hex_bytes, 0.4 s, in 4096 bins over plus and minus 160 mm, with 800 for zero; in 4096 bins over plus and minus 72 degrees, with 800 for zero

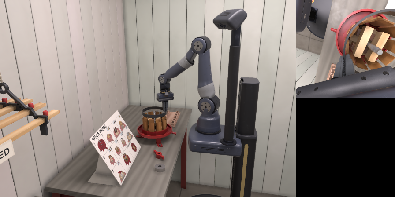R 98 615 1643, 0 100 0, -94 0 -35, 4. Base. Camera 817, -1 31 95, 100 3 0

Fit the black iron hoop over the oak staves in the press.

7FE7FF844800800800FFF800800800
